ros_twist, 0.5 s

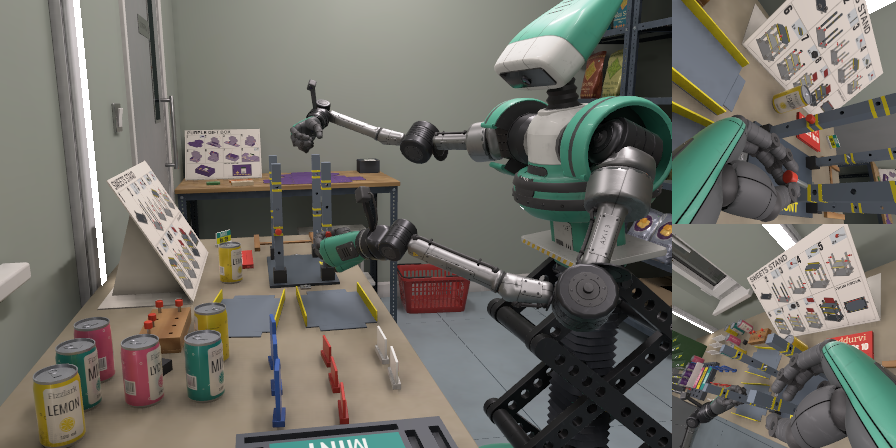R 553 -419 1134, -27 93 -24, 93 19 -30, 20, tips 15 29 124, 24 64 125, 6 64 126, -10 40 66, -22 39 60. L 561 -21 948, 0 -100 0, -90 0 43, 5, tips 16 -37 124, 24 -59 126, 6 -54 124, -10 -43 56, -22 -42 51. Base. Camera 718 1211 1229, -13 -97 -20, -99 14 -2

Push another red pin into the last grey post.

right_twist: {linear: {x: -0.001, y: -0.001, z: -0.001}, angular: {x: 0.00, y: 0.00, z: 0.00}}
right_gripper: {position: 0.020}
right_thumb: {thumb_x: 0.000, thumb_y: 0.000, thumb_z: 0.000}
right_index: {index_x: 0.000, index_y: 0.000, index_z: 0.000}
right_middle: {middle_x: 0.000, middle_y: 0.000, middle_z: 0.000}
right_ring: {ring_x: 0.000, ring_y: 0.000, ring_z: 0.000}
right_little: {little_x: 0.000, little_y: 0.000, little_z: 0.000}
left_twist: {linear: {x: -0.012, y: -0.040, z: -0.001}, angular: {x: -0.01, y: -0.01, z: 0.09}}
left_gripper: {position: 0.000}
left_thumb: {thumb_x: 0.000, thumb_y: 0.000, thumb_z: 0.000}
left_index: {index_x: 0.000, index_y: 0.000, index_z: 0.000}
left_middle: {middle_x: 0.000, middle_y: 0.000, middle_z: 0.000}
left_ring: {ring_x: 0.000, ring_y: 0.000, ring_z: 0.000}
left_little: {little_x: 0.000, little_y: 0.000, little_z: 0.000}
cmd_vel: {linear: {x: 0.000, y: 0.000}, angular: {z: 0.000}}
